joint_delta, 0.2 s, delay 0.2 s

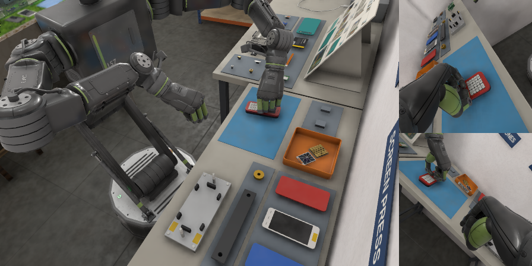R joints 101 30 -104 133 -137 71 -90, 403 -2 92, 16 8 -98, 89 43 17, 0, tips 21 44 81, 17 48 124, 6 44 75, -10 40 66, -23 39 60. L joints 79 59 -88 95 108 -53 -43, 490 221 10, 1 0 -100, -34 94 -1, 0, tips 18 -38 103, 19 -57 104, 7 -44 71, -10 -40 63, -21 -39 56. Torso joints 373. Base. Camera 822 -402 655, -49 47 -73, 76 65 -9

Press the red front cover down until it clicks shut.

R500500500501499501501500t500500500i500500500m500500500r500500500l500500500 L507503505504501491506515t498512504i498490504m500500503r500500502l500501503 B500500500
